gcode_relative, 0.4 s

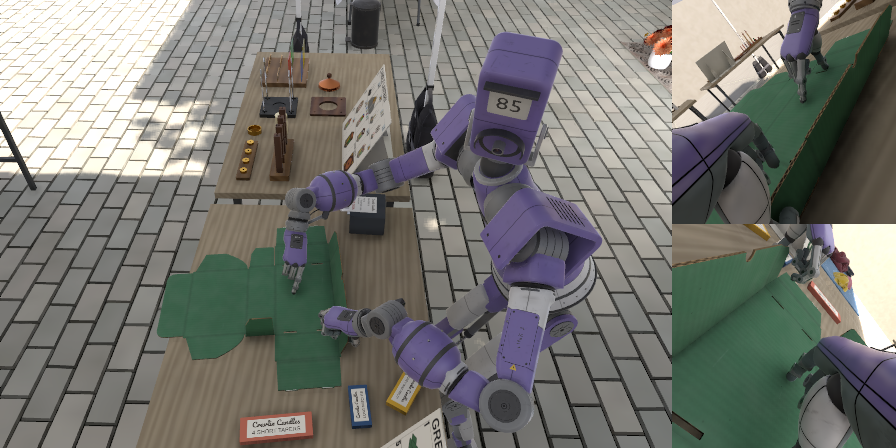R 539 -136 12, 23 3 -97, 6 100 4, 72, tips 11 -14 121, 17 103 124, 6 44 74, -10 40 66. L 445 99 35, 12 -10 -99, -75 64 -16, 28, tips 16 -17 107, 16 -77 108, 6 -44 74, -10 -40 66. Base. Camera 574 856 1108, -12 -73 -67, -99 14 1

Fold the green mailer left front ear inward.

T1 G91 G1 X0.3 Y-0.4 Z0.3 A0.0 B0.0 C0.0 S56.9
T1 M100 (index) -1.0 -0.2 -0.5
T2 G91 G1 X47.4 Y-40.8 Z6.1 A-0.7 B-0.6 C-14.9 S28.1
